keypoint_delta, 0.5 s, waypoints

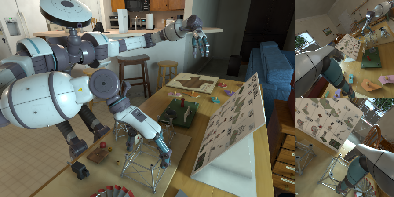R -12 399 421, -1 100 0, 87 1 -49, 105, tips 21 -4 154, 33 119 157, 9 123 155. L 319 234 1101, 3 96 -29, -13 29 95, 119, tips 21 14 152, 30 -130 154, 6 -130 154. Camera 491, -1 44 90, 100 2 0

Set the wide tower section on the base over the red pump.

R500504500504501498497500502t500505500i501507498m500496500 L500500500
